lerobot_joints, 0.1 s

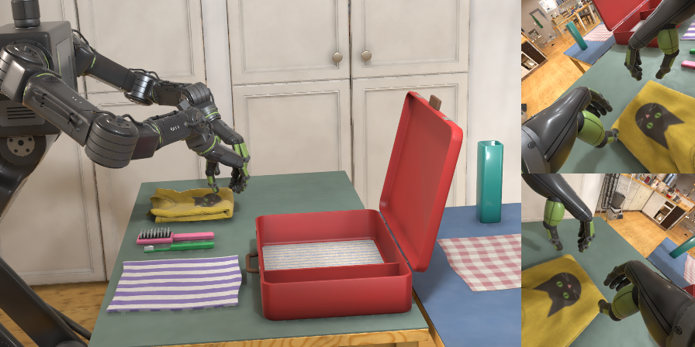R joints 61 42 -82 108 47 -51 51, 469 -61 83, -9 20 -98, 90 44 1, 30, tips 16 26 123, 21 71 125, 4 72 125, -13 73 122, -28 75 109. L joints 48 42 -65 108 48 -57 39, 474 81 84, -8 -19 -98, -90 44 -1, 35, tips 15 -22 124, 21 -72 126, 4 -73 125, -12 -73 121, -28 -75 109. Torso joints 420. Base. Camera 514 -2010 672, 2 96 -28, 100 -4 -5
{"right_j1.pos": 60.7, "right_j2.pos": 41.9, "right_j3.pos": -81.5, "right_j4.pos": 108.2, "right_j5.pos": 46.6, "right_j6.pos": -50.6, "right_j7.pos": 51.1, "right_grip.pos": 31, "right_thumb_x.pos": 15.5, "right_thumb_y.pos": 26.4, "right_thumb_z.pos": 123.3, "right_index_x.pos": 20.9, "right_index_y.pos": 70.8, "right_index_z.pos": 124.7, "right_middle_x.pos": 4.2, "right_middle_y.pos": 71.7, "right_middle_z.pos": 124.7, "right_ring_x.pos": -12.6, "right_ring_y.pos": 73.2, "right_ring_z.pos": 121.8, "right_little_x.pos": -27.9, "right_little_y.pos": 75.1, "right_little_z.pos": 109.0, "left_j1.pos": 48.4, "left_j2.pos": 41.8, "left_j3.pos": -64.7, "left_j4.pos": 107.9, "left_j5.pos": 47.7, "left_j6.pos": -56.8, "left_j7.pos": 39.2, "left_grip.pos": 37, "left_thumb_x.pos": 15.0, "left_thumb_y.pos": -21.9, "left_thumb_z.pos": 124.3, "left_index_x.pos": 20.8, "left_index_y.pos": -72.1, "left_index_z.pos": 125.5, "left_middle_x.pos": 3.8, "left_middle_y.pos": -72.6, "left_middle_z.pos": 125.1, "left_ring_x.pos": -12.4, "left_ring_y.pos": -73.1, "left_ring_z.pos": 121.3, "left_little_x.pos": -27.6, "left_little_y.pos": -75.0, "left_little_z.pos": 108.9, "t1.pos": 420.1, "forward.pos": 0.0, "left.pos": 0.0, "turn_left.pos": 0.0}

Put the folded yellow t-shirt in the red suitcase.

{"right_j1.pos": 59.9, "right_j2.pos": 39.8, "right_j3.pos": -81.7, "right_j4.pos": 105.8, "right_j5.pos": 46.5, "right_j6.pos": -51.2, "right_j7.pos": 52.0, "right_grip.pos": 37, "right_thumb_x.pos": 15.2, "right_thumb_y.pos": 21.6, "right_thumb_z.pos": 123.8, "right_index_x.pos": 20.9, "right_index_y.pos": 72.8, "right_index_z.pos": 125.0, "right_middle_x.pos": 4.1, "right_middle_y.pos": 71.8, "right_middle_z.pos": 124.6, "right_ring_x.pos": -12.6, "right_ring_y.pos": 73.0, "right_ring_z.pos": 121.8, "right_little_x.pos": -27.9, "right_little_y.pos": 74.9, "right_little_z.pos": 109.0, "left_j1.pos": 48.0, "left_j2.pos": 39.5, "left_j3.pos": -65.3, "left_j4.pos": 105.5, "left_j5.pos": 46.7, "left_j6.pos": -57.6, "left_j7.pos": 40.5, "left_grip.pos": 37, "left_thumb_x.pos": 15.1, "left_thumb_y.pos": -21.1, "left_thumb_z.pos": 124.3, "left_index_x.pos": 20.8, "left_index_y.pos": -71.5, "left_index_z.pos": 125.5, "left_middle_x.pos": 3.8, "left_middle_y.pos": -72.7, "left_middle_z.pos": 125.2, "left_ring_x.pos": -12.5, "left_ring_y.pos": -73.0, "left_ring_z.pos": 121.3, "left_little_x.pos": -27.6, "left_little_y.pos": -74.9, "left_little_z.pos": 108.9, "t1.pos": 420.1, "forward.pos": -0.2, "left.pos": 0.1, "turn_left.pos": 0.0}
